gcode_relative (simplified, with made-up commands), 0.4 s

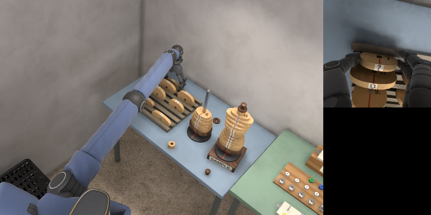R -127 -1306 55, 1 0 -100, -94 34 -1, 99, tips 0 -55 178, 15 68 178, -15 64 179. Base. Camera -445 397 1645, 15 -67 -73, -96 -29 7

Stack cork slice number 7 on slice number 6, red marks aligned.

G91 G1 X-0.2 Y-0.4 Z11.4 A0.0 B0.0 C0.0 S83.6
